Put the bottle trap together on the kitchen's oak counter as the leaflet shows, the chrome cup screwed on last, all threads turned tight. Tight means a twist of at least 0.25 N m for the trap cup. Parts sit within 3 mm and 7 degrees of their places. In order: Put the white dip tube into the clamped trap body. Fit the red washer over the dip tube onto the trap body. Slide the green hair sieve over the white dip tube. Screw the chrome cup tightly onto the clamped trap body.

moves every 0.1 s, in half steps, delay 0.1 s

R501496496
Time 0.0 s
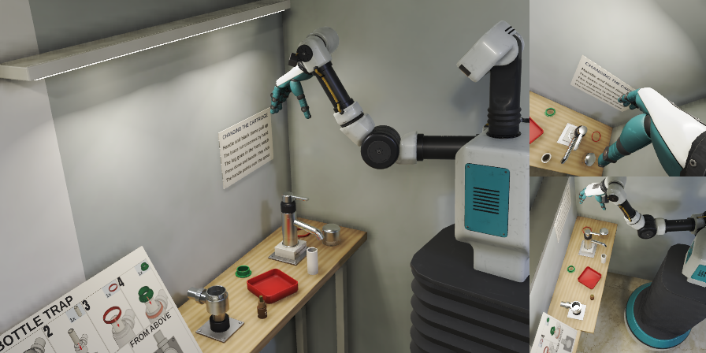C521 R509614668500600500423500564096t515488623i521606624m504606625r487607622l472604602e565628624

hold
Ri501500500r500489501l500498501
Ri502500500m501500500r500458494l502476507
Rm502500500r502437467l506446496
Rm502500500r503452448l507440467
Ri501500500l504464455
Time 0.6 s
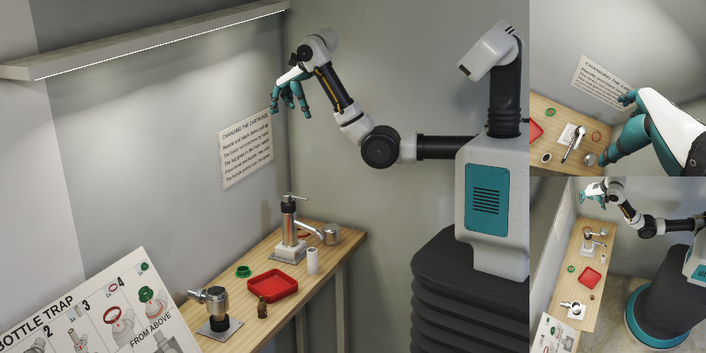C521 R509614668500600499423500564096t515488623i523605624m505606625r489548600l476560604e565628624

Rl501491467
Rl500501486
Rr500500495l501500495
Rl501501497 B499503505
B497511518
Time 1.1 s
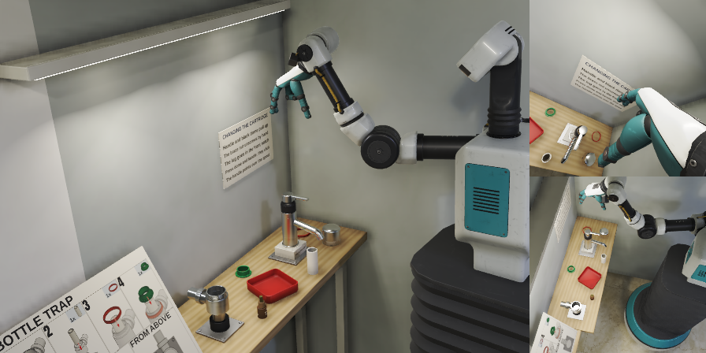C521 R509614668500600499423500564096t515488623i524605624m506606625r490540568l479538561e565628624

B494522536
B492532552
R494496484 B490539564
B489541568
B488540567
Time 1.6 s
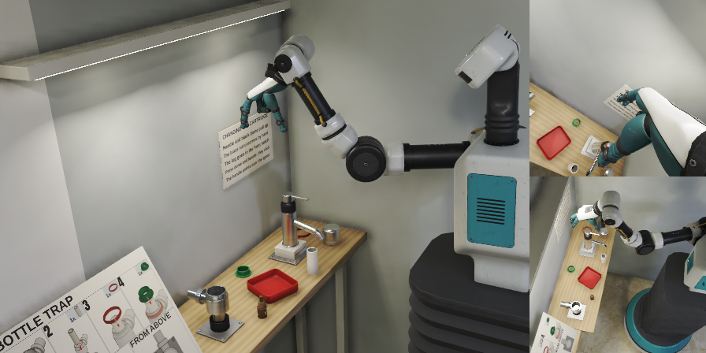C521 R487614633500600500413500550096t515488623i524605624m506606625r490540566l479539560e552627603

B490535558
B492528546
B495518529
B498507512
hold
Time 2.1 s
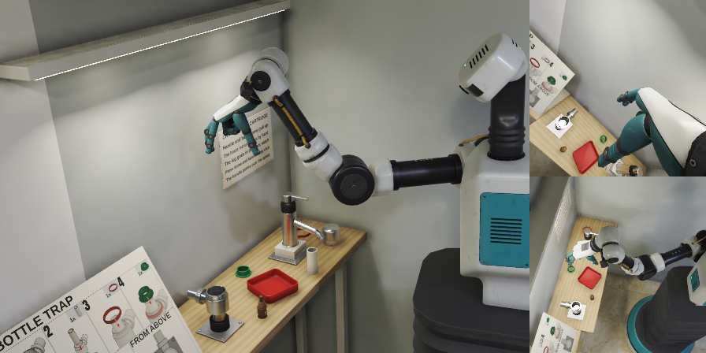C521 R472613596500600500406500535096t515488623i524605624m506606625r490540566l479539560e539628575

hold
hold
hold
hold
hold
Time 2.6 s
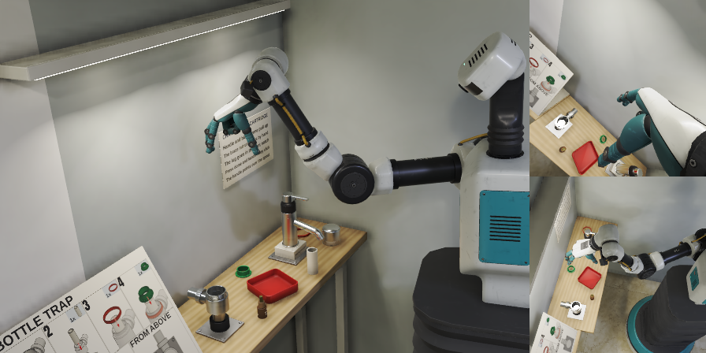C521 R472614598500600499406500535096t515488623i524605624m506606625r490540566l479539560e539628575

hold
hold
R515516516502492509500t500508501i500489501m500492500
R529538534504482516500t500512501i500485501m500488500
R541564550507474522500t500514501i500487500m500488500
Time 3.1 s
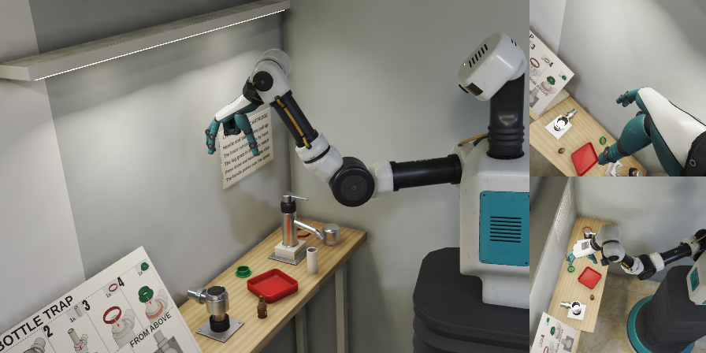C521 R473615599497600500405497532092t515493624i524598626m506601625r490540566l479539560e539629575

R546576555508468525500t500512500i500489500m500488500
R550586554511466523500t500512500i500488500m500488500
R552594554514464520500t500512500i500488500m500488500
R553598552516464517500t500510500i500495500m500489500
R551600550517464513500t500503500i500497500m500495500
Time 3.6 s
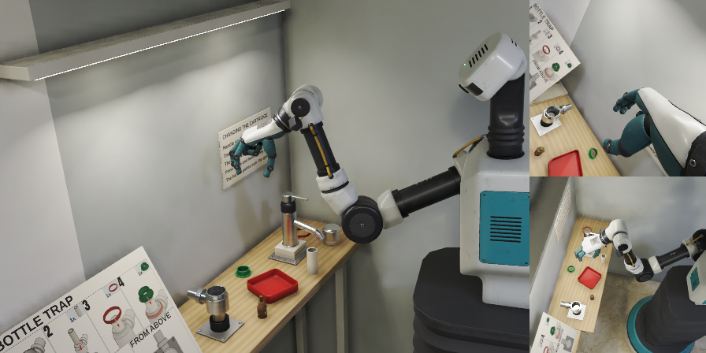C521 R483636613478597505403478505052t515513624i524578625m506581625r490540566l479539560e546657581

R552600548517464506500t500503500m500497500
R554602547518464501500i500497500
R554602547517464496500t500508499i500495499m500495499r500501498l500500498
R553602544518462494500t500502500i500499500m500498500r500501500l499500500
R553602542517462492500t500499500i500502500m500501500r500500501l500500501
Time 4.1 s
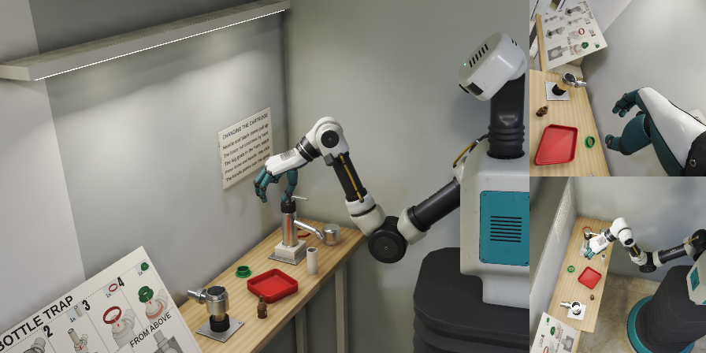C521 R495660625473595512407477473039t515520624i524573625m506575625r490540565l479539559e566681599

R555602543517462490500r500500501l500500501
R558600541517462490500
R560600542517462490500
R562600540517462490500
R562596540517462490500
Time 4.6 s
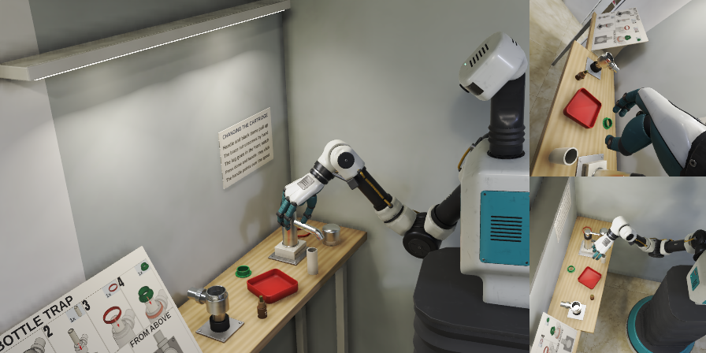C521 R509685636475595518419490442044t515518624i524576625m506577625r490540566l478539560e593690618

R554580532515468491500
R542560523510476494500
R522532510505486497500
hold
hold
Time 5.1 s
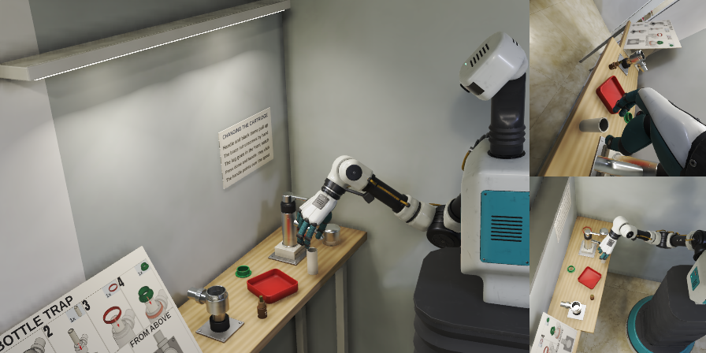C521 R519701643476595521432500426044t515518624i524576625m506577625r490540566l478539560e610690627

hold
R500496498
hold
R500494498
R501494496
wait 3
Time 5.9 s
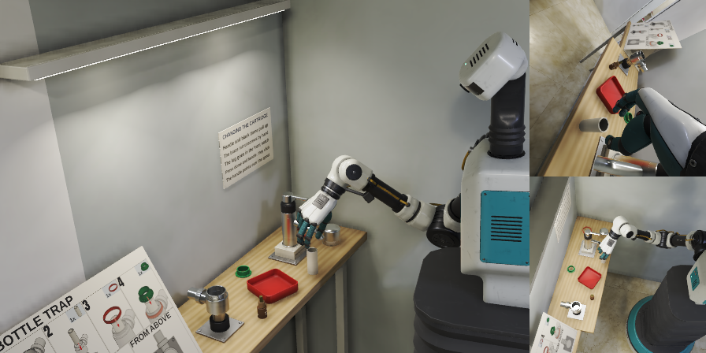C521 R519701642477595521432500426044t515518624i524576625m506577625r490540566l478539560e610689627

R501512496
R501526496
R501538496
R500538498
R500532498
R500522498
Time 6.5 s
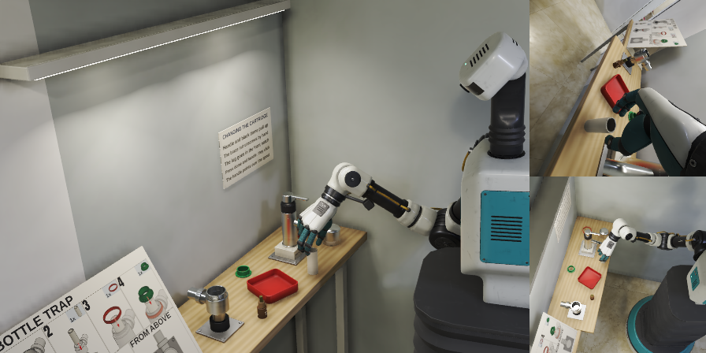C521 R519707642477595521432500426044t515518624i524576625m506577625r490540566l478539560e611691624

R501512496
hold
hold
Rt500506500i500494500m500494500
R500496498t500512500i500488500m500488500
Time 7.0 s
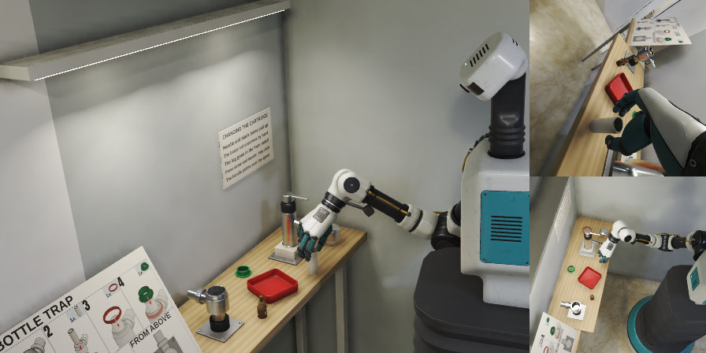C521 R519711642477595521432500426044t515518624i524576625m506577625r490540566l478539560e612693623

Rt500511500i500489500m500488500
Rt500504500i500499500m500499500
Rt501507498i499499499m500499498r500500498l500500498
Rt501513496i499496498m500496497r500500497l501500497
Rt501511497m500494498r500500497
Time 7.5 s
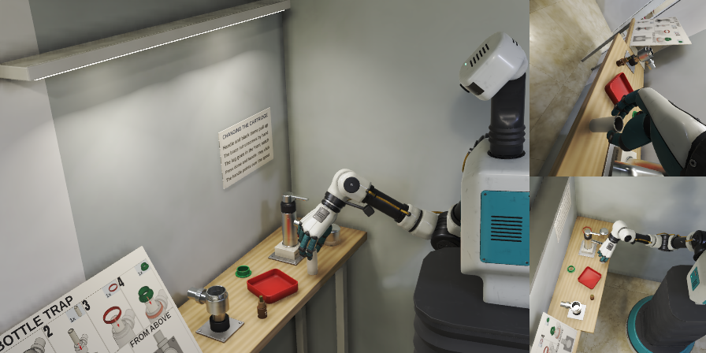C521 R519711642477595521432500426026t515527624i524568625m506568625r490540566l478539559e612693623

Ri499493499m500494499r500500497l501501497
Rt500510498r500500497
Rm500494498r500500497l500500498
Ri500494498r500500497l500500498
hold
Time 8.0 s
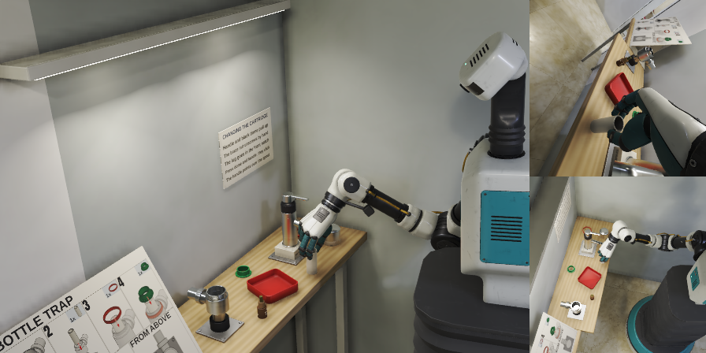C521 R519711642477595521432500426024t515528624i523567625m506567625r490540561l479540555e612693623

R501486496i499495499r500501497l500501498
R498466493500498500500
R482450481500490500500
R458446461498482500500r499501499l500501499
R435446440498474501500
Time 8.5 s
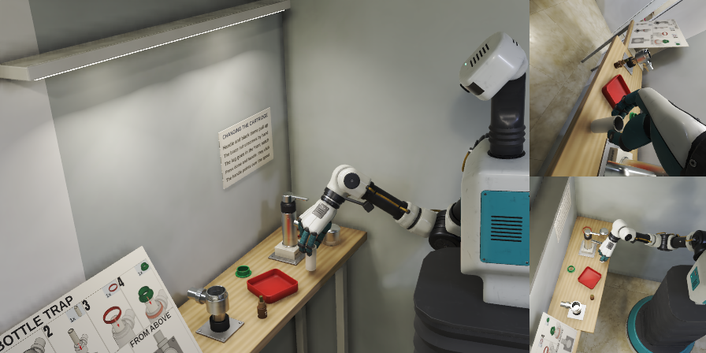C521 R518706641476595521434500425024t515527624i523566625m506567625r491541557l479541552e609692624

R419444430497470503500
R411442428497468503500r500501499
R408442430499468504500
R408442431499470506500
R408442431500472506500
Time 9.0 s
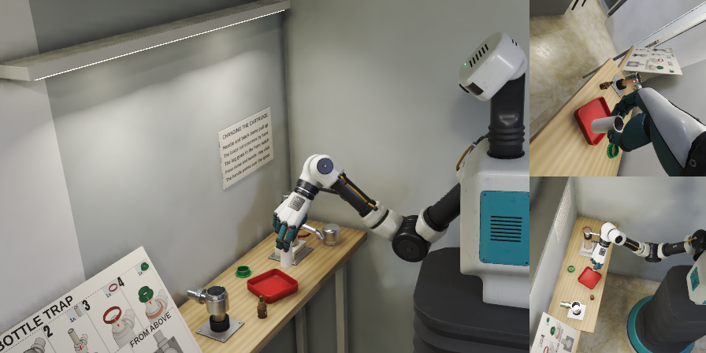C521 R499694626470595512453497412024t515527624i523566625m506567625r490542556l478542551e581688611

R408444431501474504500
R407446427501474502500
R408450423501474502500
R411454418502476500500
R417462411503478497500
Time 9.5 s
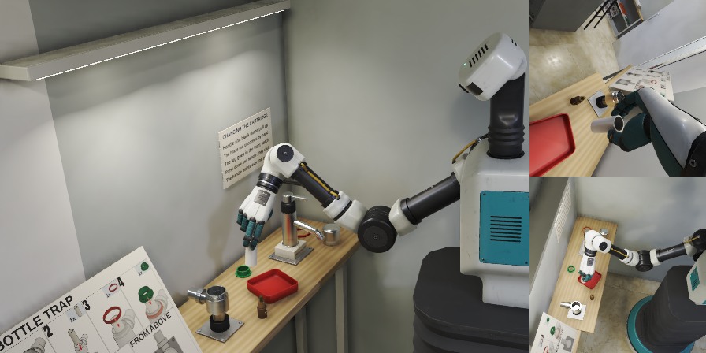C521 R476682610466594505475496403024t515527624i523566625m506567625r490542556l478542551e557672599

R424470402504478493500
R433484399504480491500
R446494404504484491500
R462506422502488492500
R478518449501492494500
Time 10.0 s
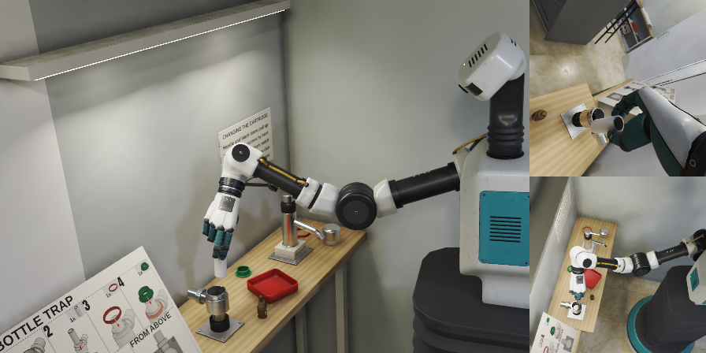C521 R459677588471596502492499400024t515527624i523566625m506567625r490542556l478542551e543649587

R492522473
R499516489
hold
R502498499
hold
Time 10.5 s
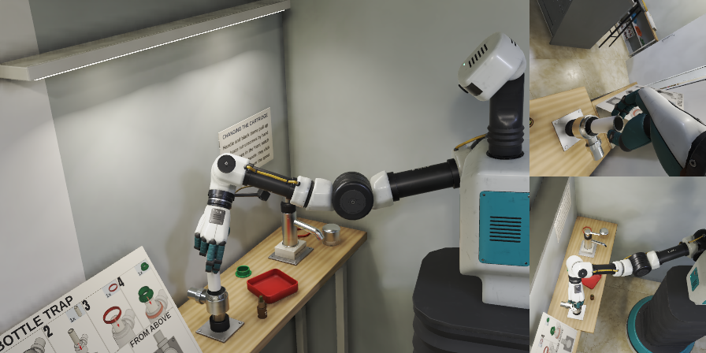C521 R455681581474596502495500400024t515527624i523566625m506567625r490542556l478542551e541642585

hold
R502504499499500498500t500512497m500496499
R502516499497500495500
R502530500497500495500
R502542500
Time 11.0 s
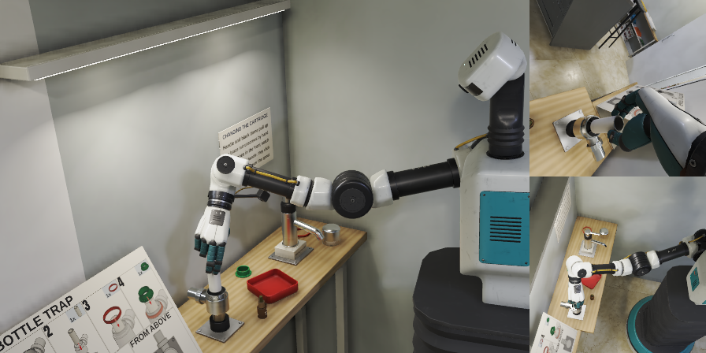C521 R455682581475597500495499400024t514528624i523566625m506567625r490542556l478542551e541641585

R502542499
R503536497
R503526497
R505520497
R505514497
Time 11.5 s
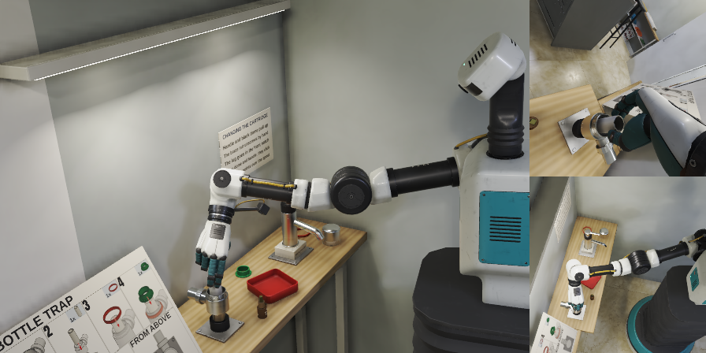C521 R455692581476597500495499400024t514528624i523566625m506568625r490542556l478542551e541639586

R505512497
hold
hold
Rt502511497i500495498
hold
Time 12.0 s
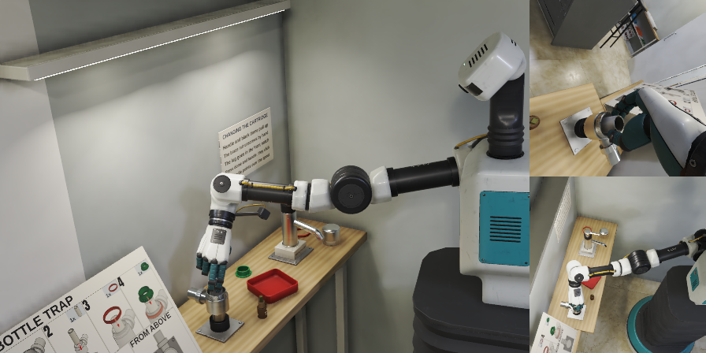C521 R455694581476597500495499400024t514528624i523566625m506568625r490542556l478542551e541639586

R503498497
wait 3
Rt501506498i500497499m500497499
Rt500501500i500499500m500499500
Rt500498500i500502500m500502500
Rt500497500i500504500m500504500
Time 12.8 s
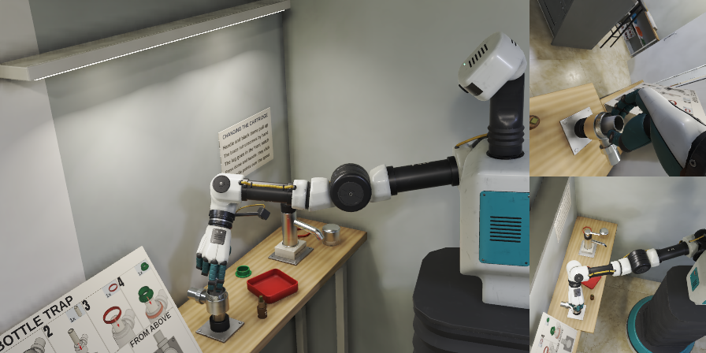C521 R455694581476597500495499400025t515527624i524567625m506568625r490543556l478542551e540638587

Rt500496500i500505500m500505500
Rt500496500i500503500r500500501l500500501
Rt500497500i500502500r500500503l501498503
Rt500498500r500499503l500499503
R505486497r500498506l500498505
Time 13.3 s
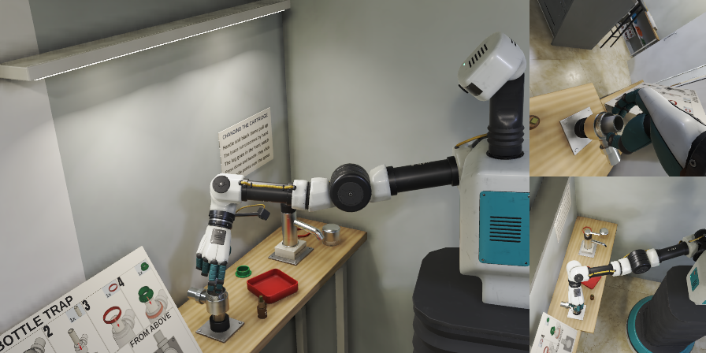C521 R455695581476597500495499400036t515522624i524572625m506573625r490542557l478541553e540638587

R505462497
R503446503t500490500i499510500m500509500r500500504l500500503
R504448516498506501500t500486500i499514500m500514500r500500502l501500502
R507458537497514503500r500500502
R512464567495526505500i500505500r500500502
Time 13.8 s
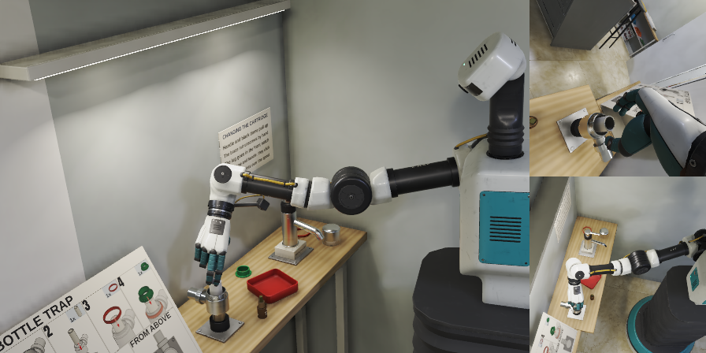C521 R455687582476597500494498400053t515513624i524581625m506582625r490541564l478540558e541640587

R514460590493534504500l500500501
R518458608492538506500r500500501
R522458611492540506500
R524458611494540507500
R526460610494540507500
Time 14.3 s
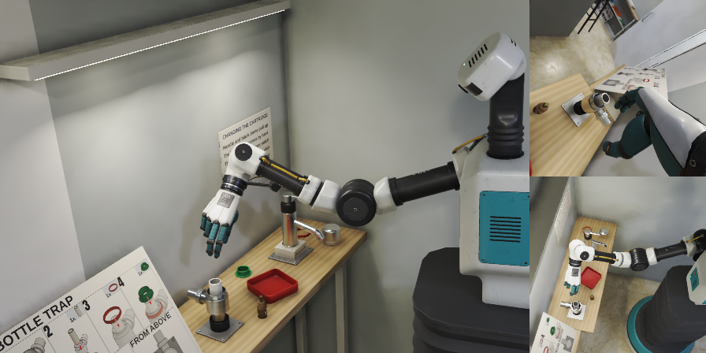C521 R458678604471596501469492405065t515507624i524586625m506587625r490541566l478539560e546653597

R528460608496540507500
R530464609497540505500
R534468610497540505500
R536472610499540504500
R541476609499540504500
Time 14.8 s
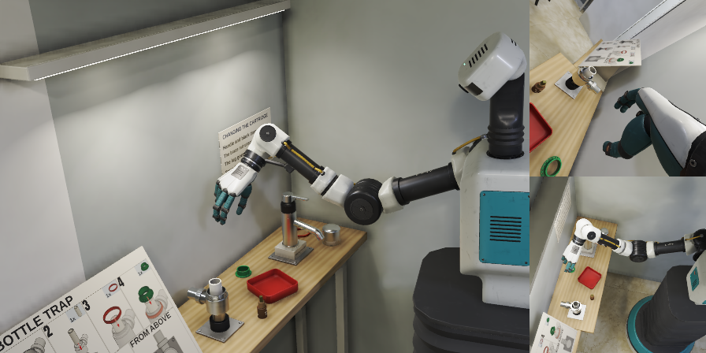C521 R465670630468594508440486421065t515507624i524586625m506587625r490541566l478539560e554659610

R543478608499540504500
R547484607499540504500
R552490606499540504500
R554500604500538502500
R557508603498538501500
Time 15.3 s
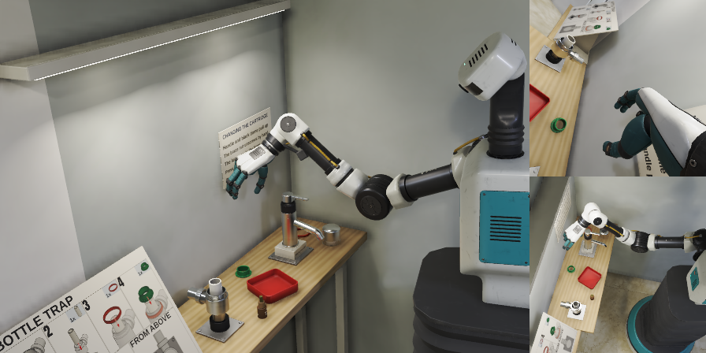C521 R474666655469594516420483442065t515507624i524586625m506587625r490541566l478539560e564662623

R560516600496540501500
R564526597494540499500
R566536591492538498500
R566546583490538498500
R565558576489538495500
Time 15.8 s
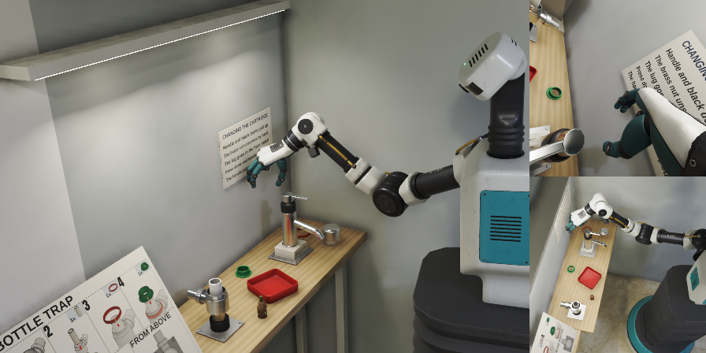C521 R490672682476595521405481474065t515507624i524586625m506587625r490541566l478539560e577666634

R563566568487538495500
R561576561485536492500
R557582552484536492500
R551586542482534489500
R545590534480534489500
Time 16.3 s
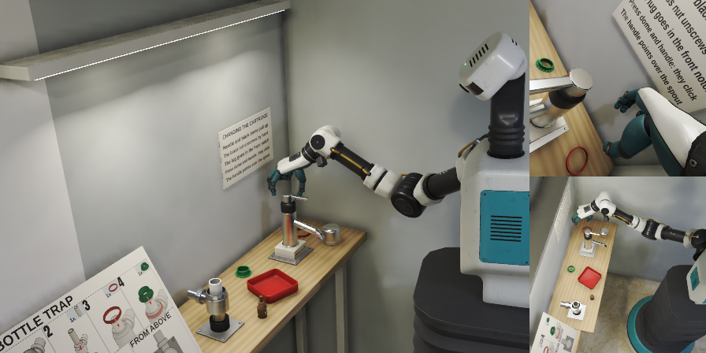C521 R503687697485597517401484503065t515507624i524586625m506587625r490541566l478539560e590670639

R537594526480534489500
R529592518483532487500
R518580509486528488500
R510554502490520491500
R504528499
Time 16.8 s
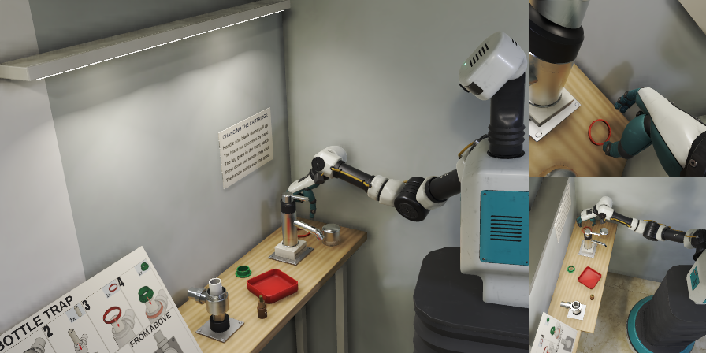C521 R513711704498600502406498534065t515507624i524586625m506587625r490541566l478539560e591672638

hold
hold
hold
hold
R500518498
R498538500
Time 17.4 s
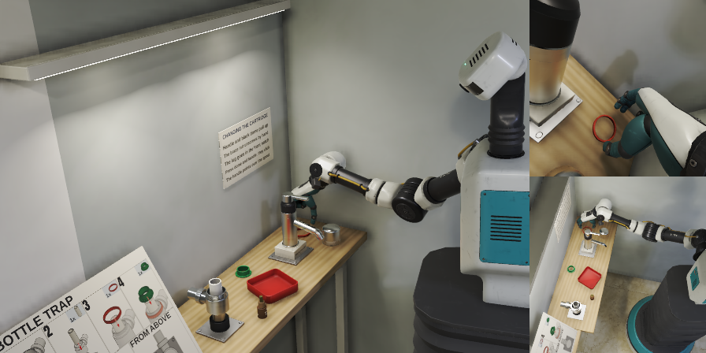C521 R514715704500600500408500538065t515507624i524586625m506587625r490541566l478539560e589672637

R498548500
R499536498
R501520496
R503506497
hold
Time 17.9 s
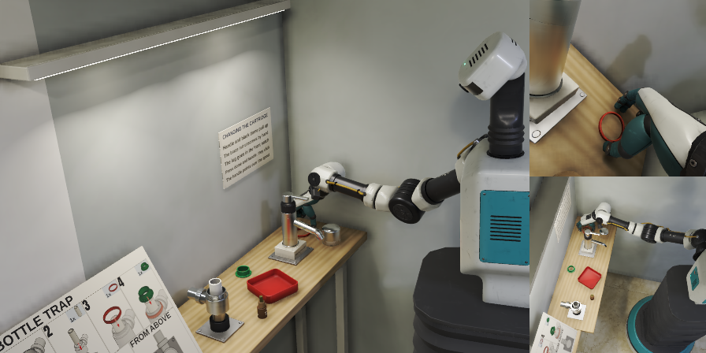C521 R513724705500600500407500538065t515507624i524586625m506587625r490541566l478539560e587673636

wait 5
R501494496
hold
hold
hold
R503496497
R503498497500502500500
Rt500506500i500494500m500495500
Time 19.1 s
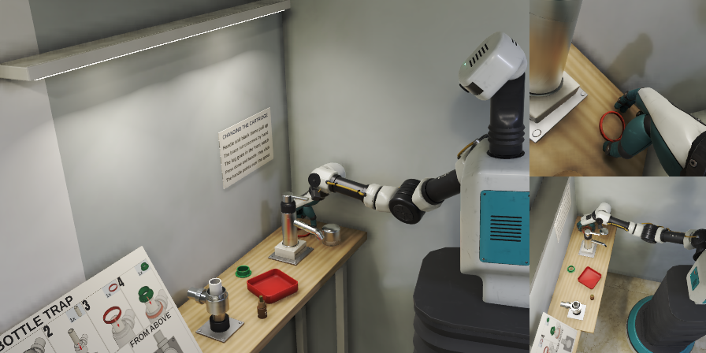C521 R513725705500600500408500538065t515507624i524586625m506587625r490541566l478539560e587673636

hold
Rt500506500i500494500m500495500
Rt500505500i500495500m500495500
R501498496t500499500i500500501m500495500
R501500496t501500500i500500501m500499500
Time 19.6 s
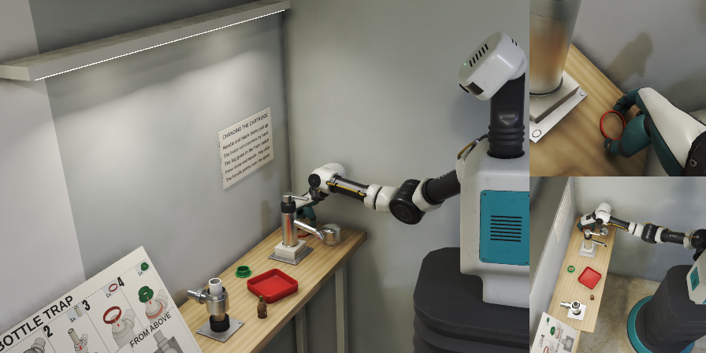C521 R513725705500600500408500539054t515512624i524580625m506581625r490541566l478539560e587673635

Rt501502500i500499500r500500499l500500499
Rt500504500r500500498
Rl501500498
hold
R503500497r500500499
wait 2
R503492497
R503480497
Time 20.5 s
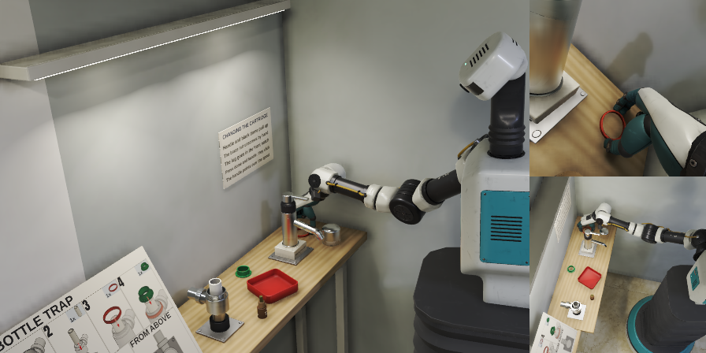C521 R513725705500600500408500539054t515512624i524581625m506581625r490540564l479539557e587673635

R501466496503498503500
R501448496509496506500
R502426492517494513500
R499400487524492518500
R495384480528490521500
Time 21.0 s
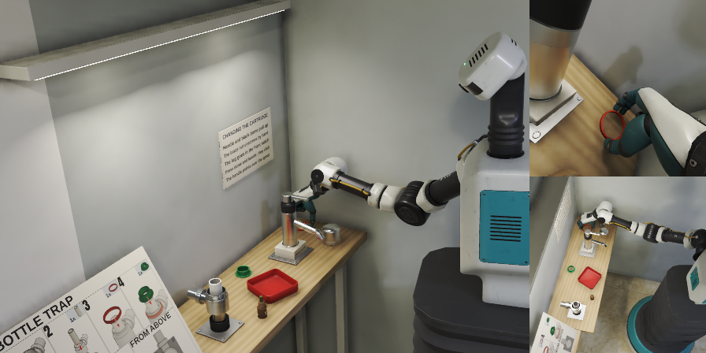C521 R513717705496600505407495537054t515512624i524581625m506581625r490540564l479539557e592675636

R488376474528488521500
R483376471525488517500
R478378466521488514500
R471384460516488508500
R465388450511488505500
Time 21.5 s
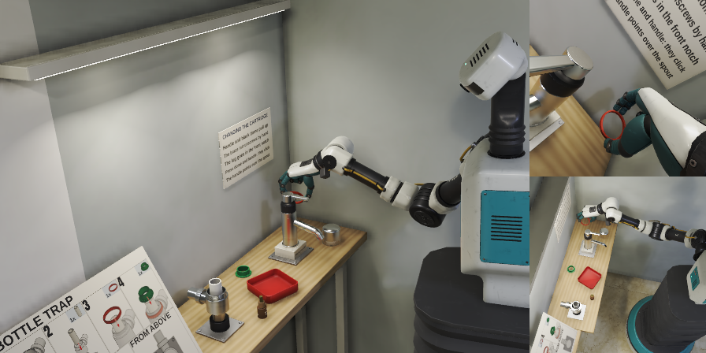C521 R510692701481595524407475526054t515512624i524581625m506581625r490540564l479539557e601677638

R460396438506490500500
R455408427501490494500
R450430413498488491500
R447454400495488488500
R451486391489488485500
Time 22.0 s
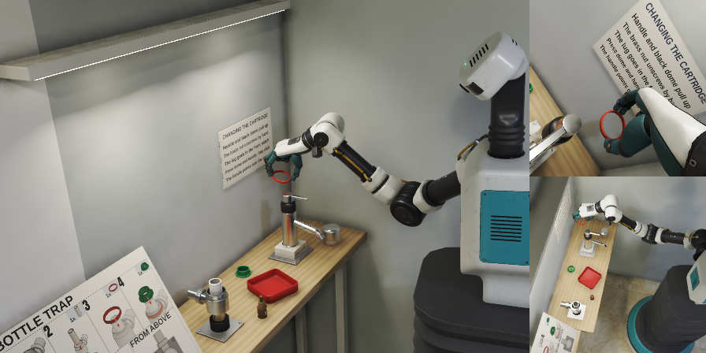C521 R499666685478594528405474515054t515512624i524581625m506581625r490540564l479539557e585674633

R456508388485488484500
R462528389482488483500
R466538388480488483500
R470542389478486480500
R475540393478486480500
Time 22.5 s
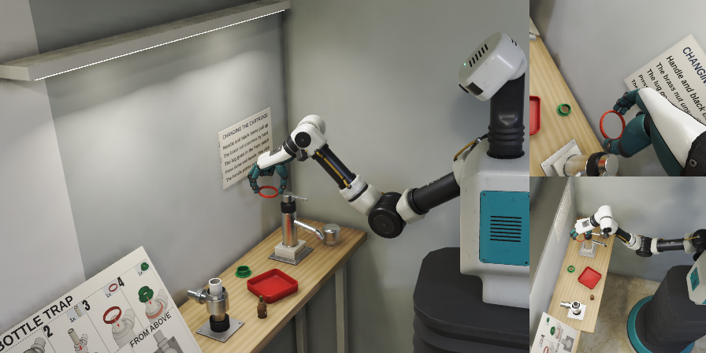C521 R489669659489598515401488508054t515512624i524581625m506581625r490540564l479539557e569674618

R481536413481490485500
R486528434484492488500
R493516463
hold
hold
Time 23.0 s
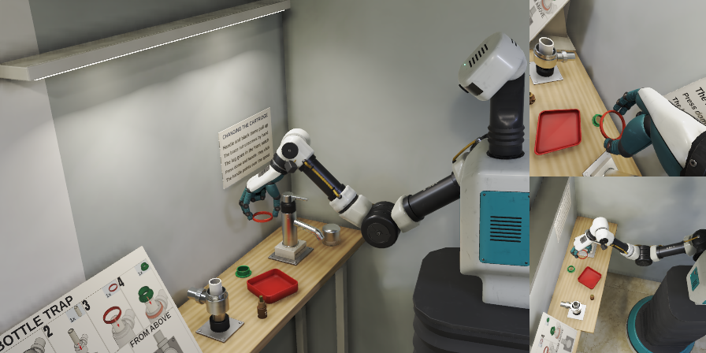C521 R485678640500600500400500500054t515512624i524581625m506581625r490540564l479539557e563674607

hold
B500501500
B501508504
B502521509
B503537516
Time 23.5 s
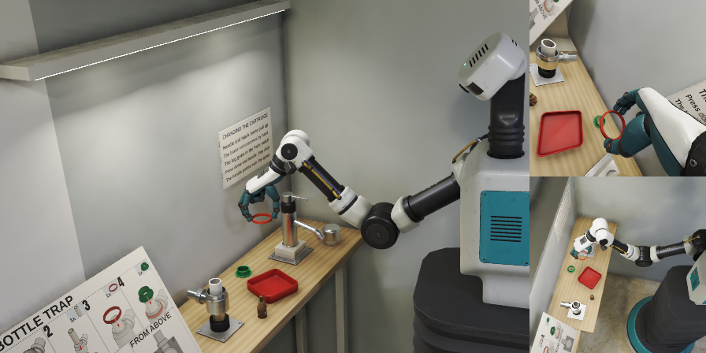C521 R484678639500600500400500500054t515512624i524581625m506581625r490540564l479539557e562675606

B504550521
B505558525
B506561526
B505559525
B504552522
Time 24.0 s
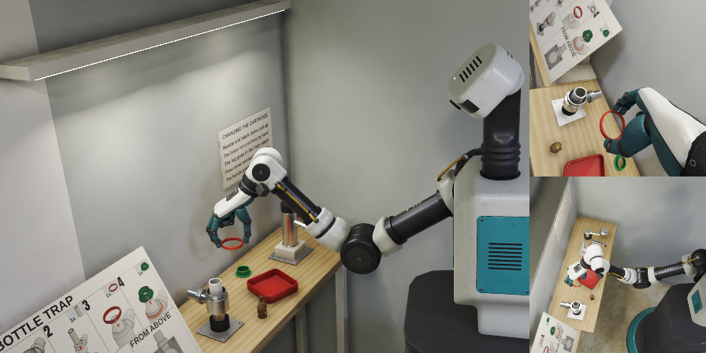C521 R463678601500600500400500491054t515512624i524581625m506581625r490540564l479539557e546674578

B503541517
B503526512
B501511506
hold
hold
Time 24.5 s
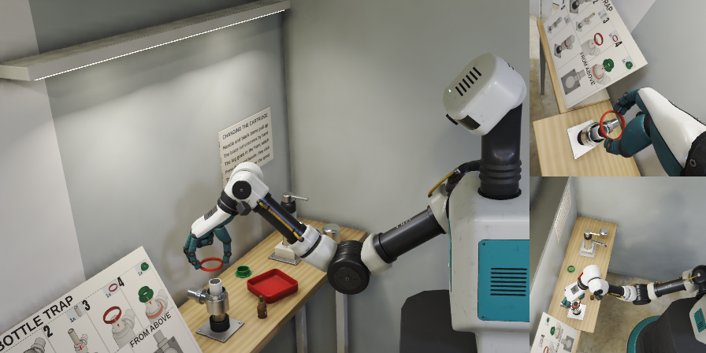C521 R454678580500600501401500487054t515512624i524581625m506581625r490540564l479539557e536675559

hold
hold
hold
hold
hold
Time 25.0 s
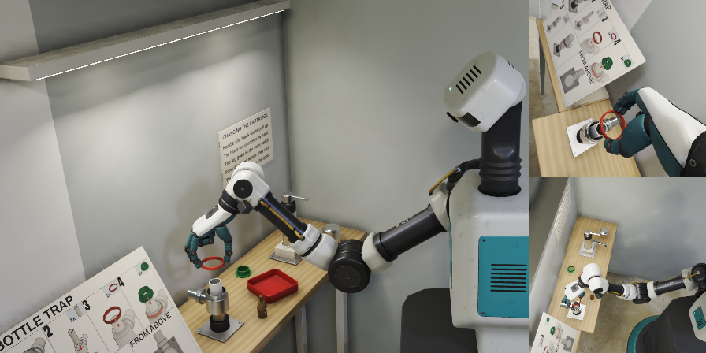C521 R454678581500600500401500487054t515512624i524581625m506581625r490540564l479539557e536675558

hold
R502522499
R503548497
R503564495
R501556496
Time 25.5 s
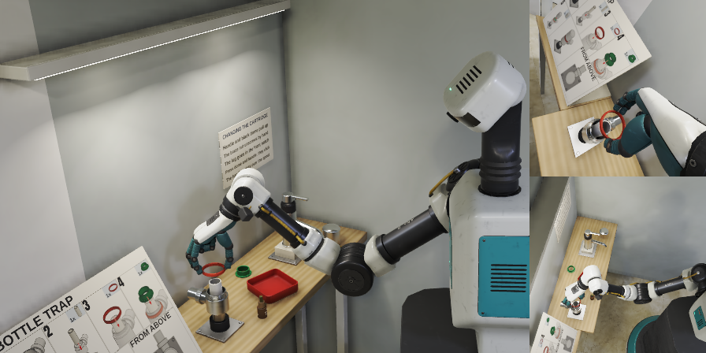C521 R455684581500600500401500487054t515512624i524581625m506581625r490540564l479539557e538677558

R500550498
R500544498
R502528499
hold
hold
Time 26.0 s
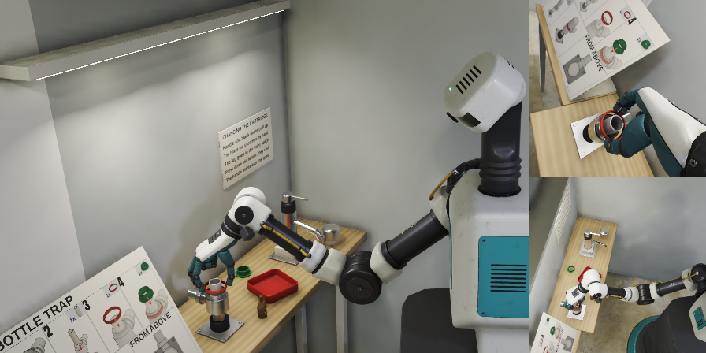C521 R455695581500600500401500487054t515512624i524581625m506581625r490540564l479539557e542681557

hold
R501498496
R501500494502500500500
R503504495
R503506497
R502508499
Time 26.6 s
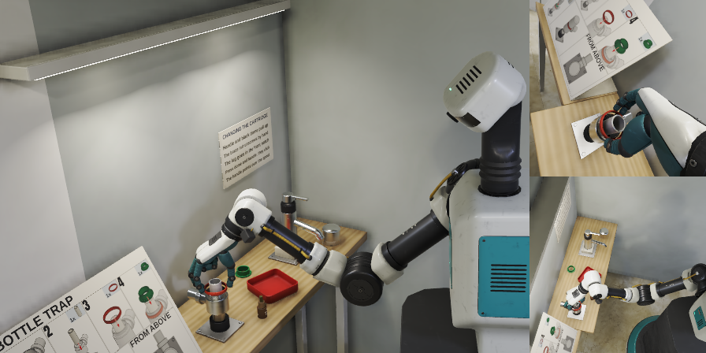C521 R455696581500600501401500487054t515512624i524581625m506581625r490540564l479539557e543682556

R500510498
R500510498
R501510496
R503510497
R503508497
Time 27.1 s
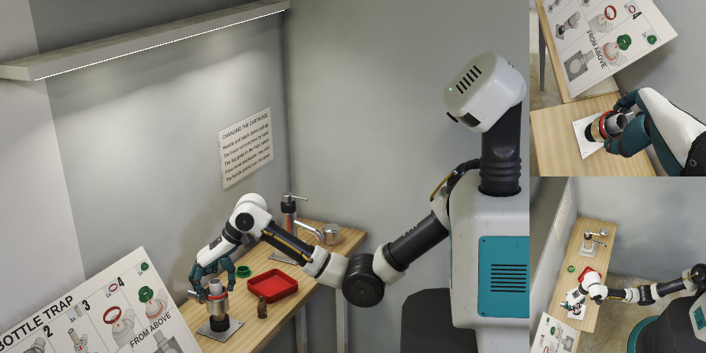C521 R455698581500600501401500487054t515512624i524581625m506581625r490540564l479539557e544683556

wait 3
Rt500501500
Rt500501500i500499500
Rt500498500i500502500m500502500
Rt500496500i500504500m500504500
Rt500494500i500506500m500506500
Rt500496500r500500501l500500501
